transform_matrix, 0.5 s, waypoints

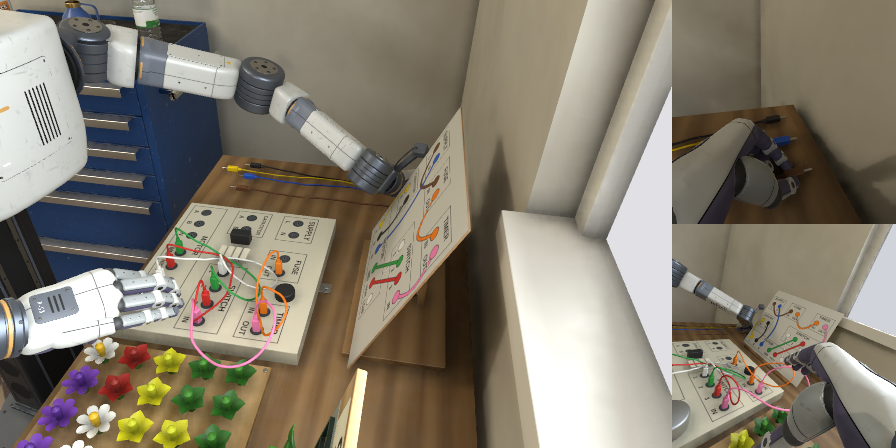R 463 -207 187, 4 56 -82, 67 60 44, 96, tips 15 -12 123, 21 106 124, 4 106 125, -13 107 122, -28 104 102. L 753 423 13, 65 11 -75, 17 -98 0, 1, tips 17 -34 125, 16 -57 125, 6 -44 73, -10 -40 65, -21 -39 58. Base. Camera 850 -546 661, -26 76 -60, 94 34 2
right matrix: -0.743 0.668 0.042 0.463 0.570 0.598 0.564 -0.207 0.352 0.443 -0.825 0.187; gripper: 0.096; thumb: 0.015 -0.012 0.123; index: 0.021 0.106 0.124; middle: 0.004 0.106 0.125; ring: -0.013 0.107 0.122; little: -0.028 0.104 0.102
left matrix: 0.736 0.174 0.654 0.753 0.131 -0.985 0.115 0.423 0.664 0.001 -0.747 0.013; gripper: 0.001; thumb: 0.017 -0.034 0.125; index: 0.016 -0.057 0.125; middle: 0.006 -0.044 0.073; ring: -0.010 -0.040 0.065; little: -0.021 -0.039 0.058
base: 0.000 0.000 0.000

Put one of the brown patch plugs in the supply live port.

right matrix: -0.742 0.669 0.042 0.463 0.570 0.598 0.564 -0.207 0.352 0.442 -0.825 0.187
left matrix: 0.816 0.140 0.560 0.741 0.116 -0.990 0.078 0.421 0.566 0.001 -0.824 0.045; gripper: 0.000; thumb: 0.016 -0.049 0.120; index: 0.018 -0.043 0.120; middle: 0.006 -0.044 0.067; ring: -0.010 -0.040 0.059; little: -0.020 -0.040 0.054
